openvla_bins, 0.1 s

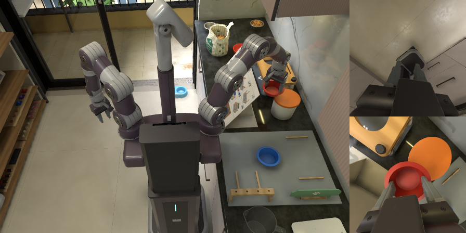R 538 -161 1499, 12 56 82, 76 48 -44, 71. L -384 7 1512, 4 64 77, 75 -53 40, 36. Base. Camera 1260, -4 -64 -77

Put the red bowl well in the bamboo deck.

128 128 128 128 128 128 210 128 128 128 128 128 128 99 132 128 128
